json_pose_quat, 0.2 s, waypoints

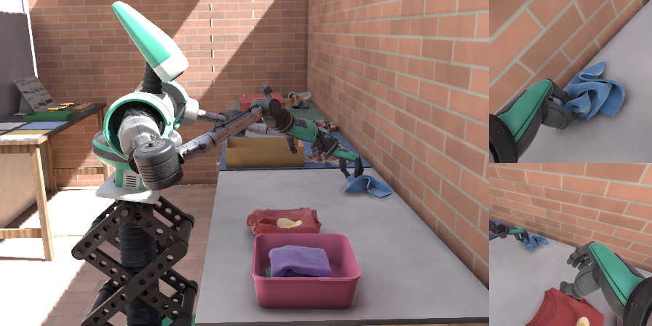R 519 -176 263, 8 54 -84, 99 9 14, 40, tips 15 19 124, 21 74 125, 4 75 125, -13 75 121, -28 77 109. L 774 266 27, 25 -8 -96, -92 29 -27, 6, tips 15 -33 125, 21 -54 127, 9 -54 127, -13 -48 122, -28 -49 109. Base. Camera 348 -1544 600, 0 96 -27, 100 0 -2
{"right": {"position": [0.519, -0.176, 0.263], "rotation": [0.156, -0.634, -0.720, -0.237], "gripper": 0.040, "thumb": [0.015, 0.019, 0.124], "index": [0.021, 0.074, 0.125], "middle": [0.004, 0.075, 0.125], "ring": [-0.013, 0.075, 0.121], "little": [-0.028, 0.077, 0.109]}, "left": {"position": [0.774, 0.266, 0.027], "rotation": [0.079, -0.586, 0.799, -0.108], "gripper": 0.006, "thumb": [0.015, -0.033, 0.125], "index": [0.021, -0.054, 0.127], "middle": [0.009, -0.054, 0.127], "ring": [-0.013, -0.048, 0.122], "little": [-0.028, -0.049, 0.109]}, "base": [0.000, 0.000, 0.000]}

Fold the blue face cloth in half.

{"right": {"position": [0.520, -0.176, 0.263], "rotation": [0.155, -0.634, -0.720, -0.236]}, "left": {"position": [0.774, 0.267, 0.023], "rotation": [0.077, -0.586, 0.800, -0.105], "gripper": 0.000, "thumb": [0.020, -0.074, 0.104], "index": [0.018, -0.029, 0.115], "middle": [0.005, -0.038, 0.119], "ring": [-0.012, -0.047, 0.122], "little": [-0.027, -0.049, 0.109]}}
